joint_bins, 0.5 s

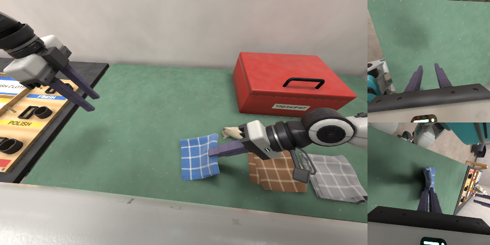R joints 95 66 -114 135 102 -35 56, 312 -72 873, 1 70 -72, 1 72 70, 5. L joints 96 76 -79 112 103 -95 -43, 406 332 971, 8 -18 -98, 99 16 5, 40. Torso joints 309. Base. Head 6 54. Camera 142 7 1268, 58 6 -81, 10 -99 0

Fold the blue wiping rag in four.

113 150 128 122 147 127 81 13 128 128 128 128 128 128 128 80 128 128 128 128 128 128
